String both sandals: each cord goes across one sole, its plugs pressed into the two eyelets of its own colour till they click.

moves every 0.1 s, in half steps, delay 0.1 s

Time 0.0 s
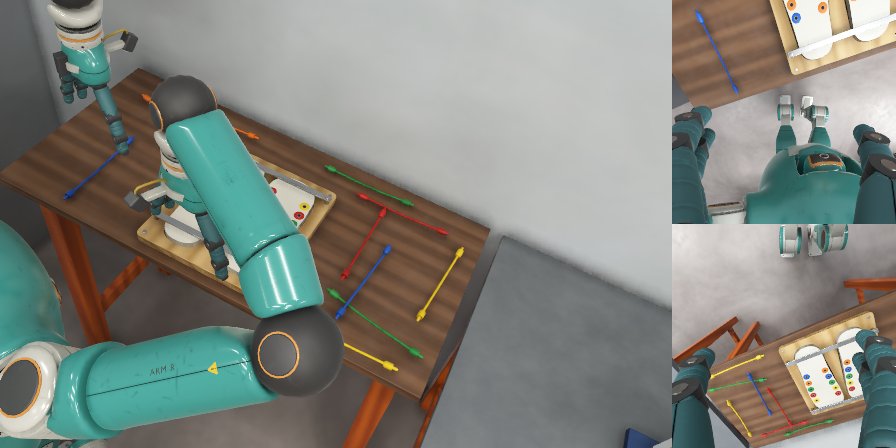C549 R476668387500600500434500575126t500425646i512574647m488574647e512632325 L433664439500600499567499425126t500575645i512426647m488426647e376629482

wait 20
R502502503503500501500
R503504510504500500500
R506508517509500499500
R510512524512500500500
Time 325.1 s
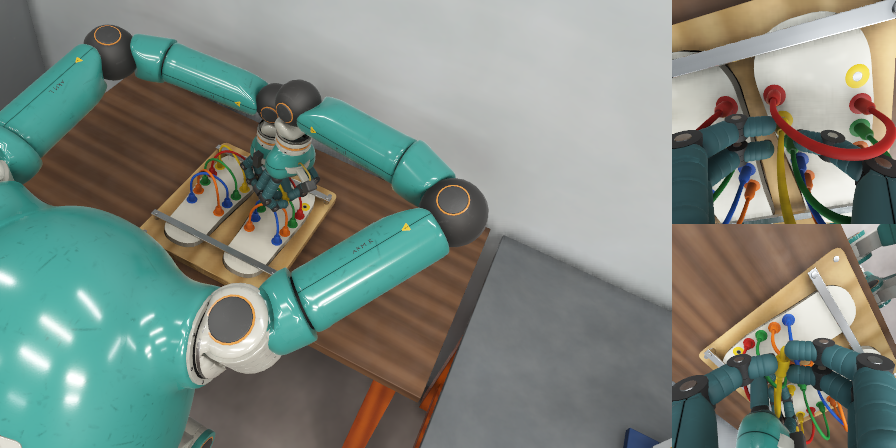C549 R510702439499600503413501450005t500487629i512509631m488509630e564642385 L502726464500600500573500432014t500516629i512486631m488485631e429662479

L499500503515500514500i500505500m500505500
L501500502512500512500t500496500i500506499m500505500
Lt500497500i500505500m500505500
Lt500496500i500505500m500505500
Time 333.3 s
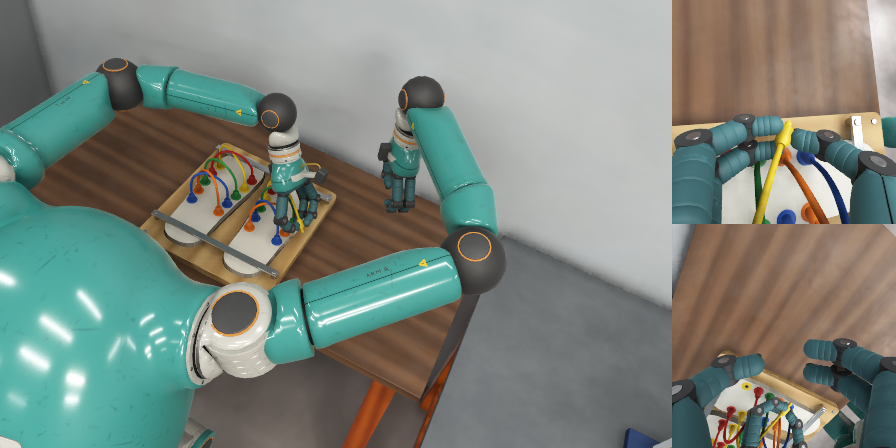C549 R560700447500600500514500401032t500475629i512524631m488524631e573653374 L520724441529588461446482418004t500514630i512491631m488492631e431680479

Li500506496
R495500499 L496500500t500493496i500507496m500505498 B501499500
R490500499 L490500499i500508496 B503496500
R486500499 L485500498i500507497m500504498 B505494500
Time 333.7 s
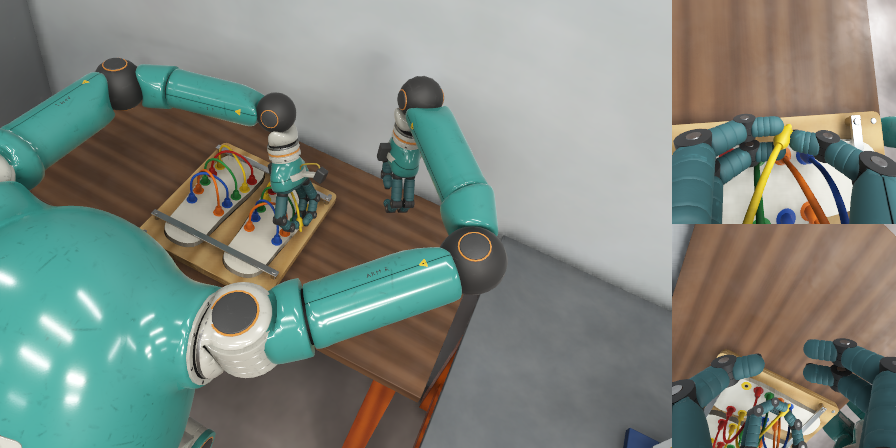C549 R560700446500600500514500401032t500475629i512524631m488524631e573653374 L520724441529588461446482418002t500512628i512491631m488495629e430680480

R482502497 L482502497t500493497 B506492500
R476502496 L476500496 B507490500
R475500497 L475500497 B507489500
R475500497 L474500495 B508488500
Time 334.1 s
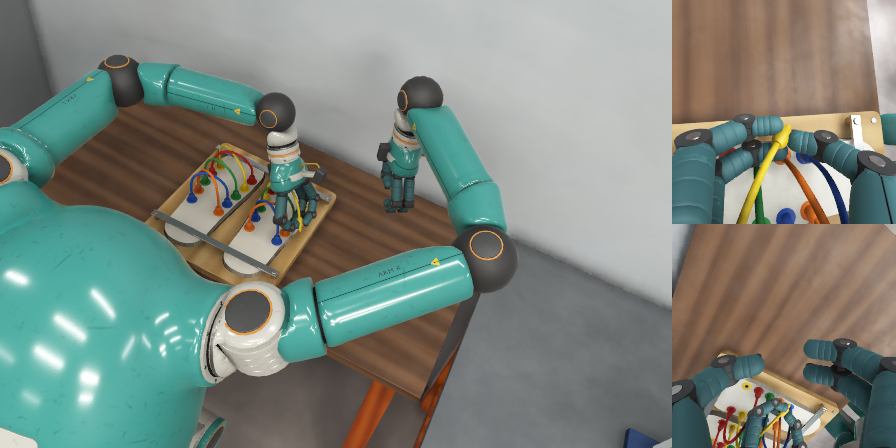C549 R560700447500600500514500401032t500475629i512524631m488524631e577653374 L520724441529588462446482418000t500511628i512491632m488496629e431680482

R475500497 L473500498t500496498i500507497m500502500 B508489500
R475500497 L476500498 B508490500
R477500497 L477500497 B506491500
R483500499 L484500496 B505493500
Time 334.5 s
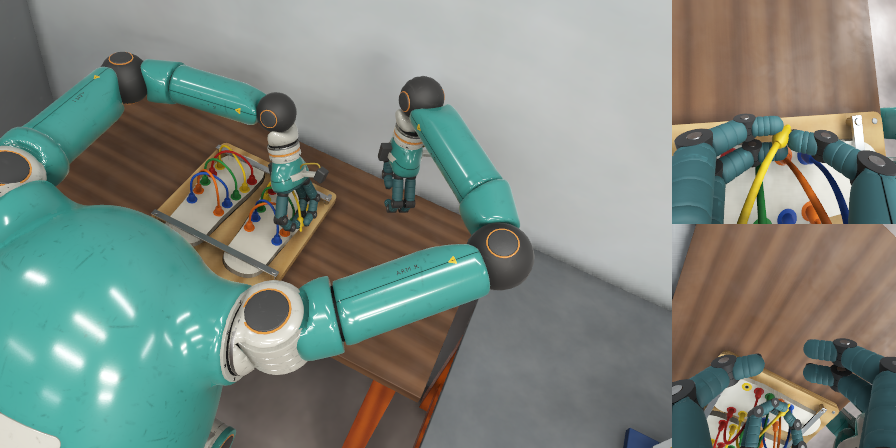C549 R560700447500600500514500401032t500475629i512524631m488524631e583652376 L520724441529588462446482418000t500511629i512491632m488496629e432681485

R489500497 L489500497 B503496500
hold
hold
hold
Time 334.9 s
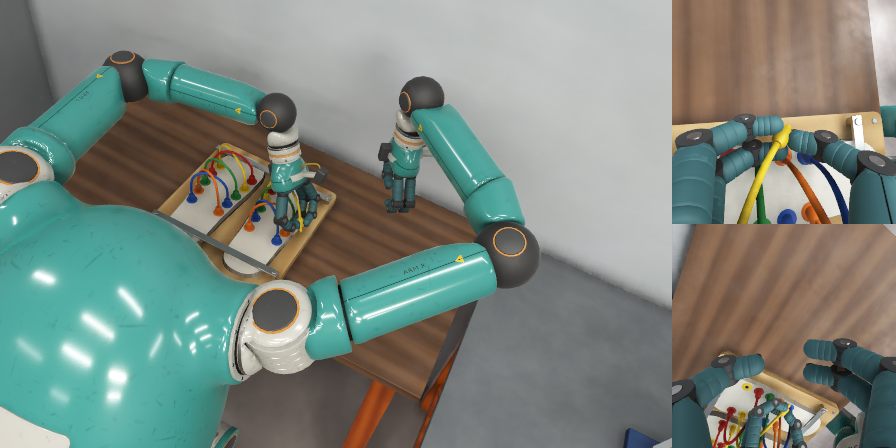C549 R560700447500600500514500401032t500475629i512524631m488524631e585652377 L520724441529588461446482418000t500511629i512491632m488497630e432681486

R500500500
hold
hold
L507494515498482513500
L516490530495464526500
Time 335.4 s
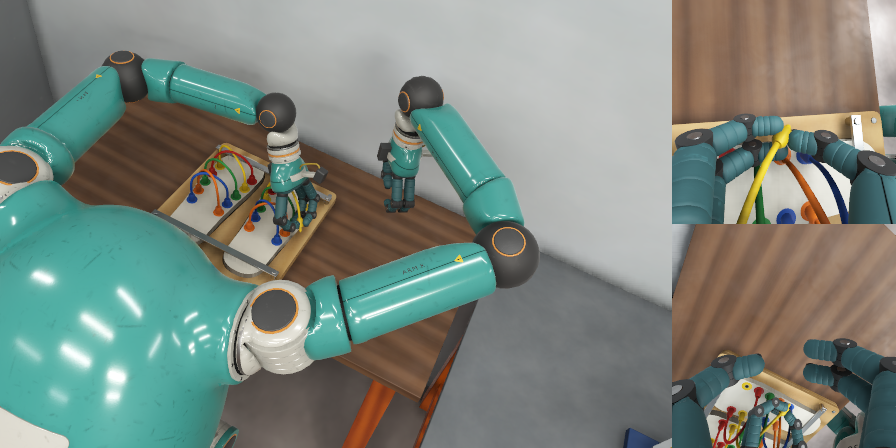C549 R560700447500600500514500401032t500475629i512524631m488524631e585652377 L520724441528588462447481417000t500511629i512491632m488497629e432681486

L519488540496452535500
L518488545498444539500
L519484547502440538500
L520484549504440537500
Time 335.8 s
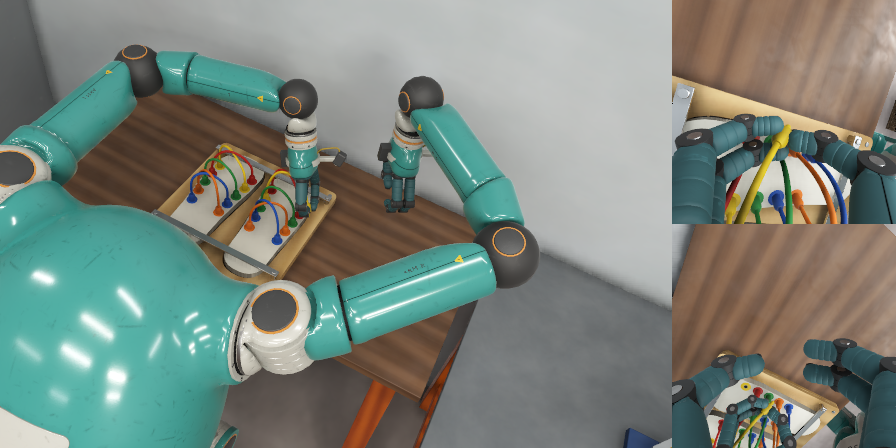C549 R560700447500600500514500401032t500475629i512524631m488524631e585652377 L524721450517593467489469406000t500511629i512491632m488497629e439674483

L520486549506438536500
L519486547507438535500
L517486544510438532500
L514490538511438531500
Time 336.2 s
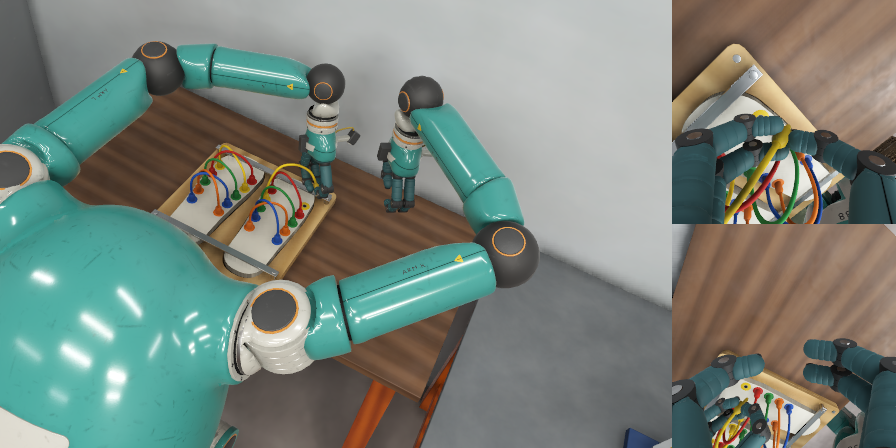C549 R560701447500600500514500401032t500475629i512524631m488524631e585652377 L528718462503597477546478414000t500511629i512491632m488497630e451666476

L502504522514436531500
L489516502516438530500
L480524491518440526500t500495498i500508496m500502499
Re500500500 L476530484518444522500t500494497m500503498e507492491
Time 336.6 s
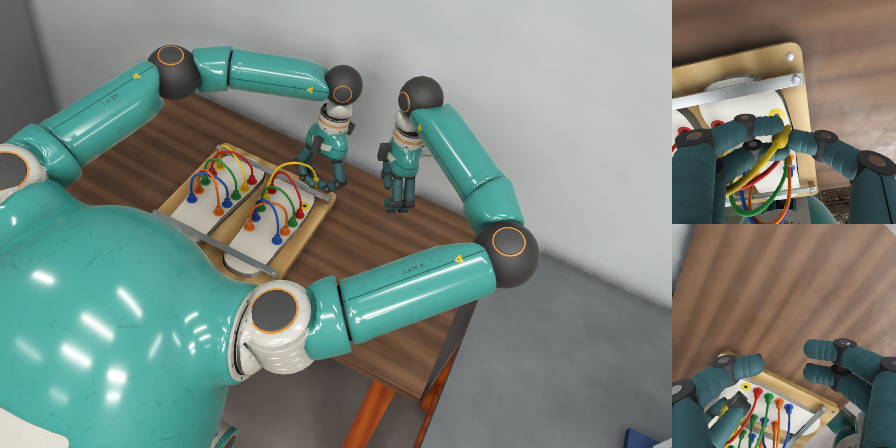C549 R560701447500600500514500401032t500475629i512524631m488524631e585652377 L526720464491598485580498439000t500511629i512491632m488497630e457664471

L480534482512460516500t500493496i500509495e505498497
L488532484508476509500
L494522490t500494497i500508496
L498508497501496502500t500495498i500507496m500502499
